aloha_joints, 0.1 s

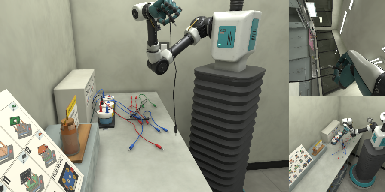R joints 46 20 121 98 -77 -57, 470 -52 529, 54 72 -43, -44 69 58, 1, tips 18 34 107, 19 54 109, 7 45 62, -10 43 56, -22 42 51. Torso joints 452. Base. Camera 1158 448 512, -69 -65 -33, -69 73 0
[0.796, 0.353, 2.104, 1.710, -1.352, -0.998, 0.01, 0.018, 0.034, 0.107, 0.019, 0.054, 0.109, 0.007, 0.045, 0.062, -0.010, 0.043, 0.056, -0.022, 0.042, 0.051, 0.452, 0.000, 0.000, 0.000]

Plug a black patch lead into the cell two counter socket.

[0.796, 0.354, 2.105, 1.710, -1.352, -0.998, 0.00, 0.018, 0.043, 0.102, 0.022, 0.041, 0.100, 0.007, 0.045, 0.062, -0.010, 0.043, 0.056, -0.022, 0.042, 0.051, 0.452, 0.000, 0.000, 0.000]
